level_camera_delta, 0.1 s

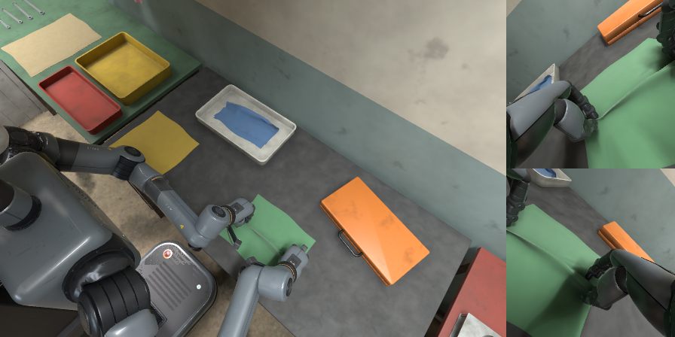R 116 960 184, 0 100 0, 67 0 74, 32, tips 17 30 124, 26 70 125, 6 88 124, -13 40 67. L -28 961 325, 1 100 0, -66 1 -75, 3, tips 16 -37 121, 24 -50 124, 6 -62 122, -13 -42 57. Base. Camera 977, 0 88 48, 100 0 0

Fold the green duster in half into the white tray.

R500504499499500501497t500503500i500498500m500500500r500499500 L499504499500500501497t503486496i499512497m500503500r500500500 B500500500
